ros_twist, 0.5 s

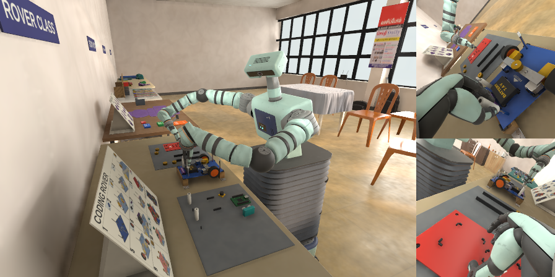R 524 -411 36, -31 0 -95, -2 100 0, 39, tips 13 4 97, 13 74 97, 5 37 63. L 582 57 105, 0 0 -100, 0 100 0, 5, tips 13 -30 104, 20 -48 105, 5 -48 105. Base. Camera 793 930 560, -31 -88 -35, -94 34 -1

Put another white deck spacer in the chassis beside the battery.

right_twist: {linear: {x: -0.001, y: 0.000, z: 0.001}, angular: {x: 0.00, y: 0.00, z: 0.00}}
right_gripper: {position: 0.038}
right_thumb: {thumb_x: 0.000, thumb_y: 0.000, thumb_z: 0.000}
right_index: {index_x: 0.000, index_y: 0.000, index_z: 0.000}
right_middle: {middle_x: 0.000, middle_y: 0.000, middle_z: 0.000}
left_twist: {linear: {x: 0.003, y: -0.005, z: -0.002}, angular: {x: 0.00, y: 0.00, z: 0.00}}
left_gripper: {position: 0.000}
left_thumb: {thumb_x: 0.000, thumb_y: 0.000, thumb_z: 0.000}
left_index: {index_x: 0.000, index_y: 0.000, index_z: 0.000}
left_middle: {middle_x: 0.000, middle_y: 0.000, middle_z: 0.000}
cmd_vel: {linear: {x: 0.000, y: 0.000}, angular: {z: 0.000}}
